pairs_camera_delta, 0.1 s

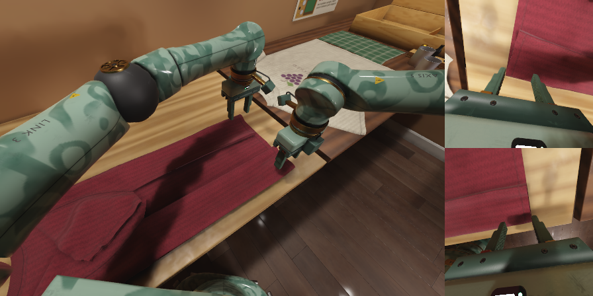R 174 28 453, 0 61 80, 83 -44 34, 52. L 55 -121 564, 0 60 80, -84 44 -33, 55. Base. Head 6 53. Camera 436, 0 -60 -80

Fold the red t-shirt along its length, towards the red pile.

R: position x=-2 y=+17 z=+19 rotation rx=-0.1 ry=+0.0 rz=+0.0 | L: position x=-4 y=+17 z=+19 | base forward=+0 left=+0 turn_left=+0.0
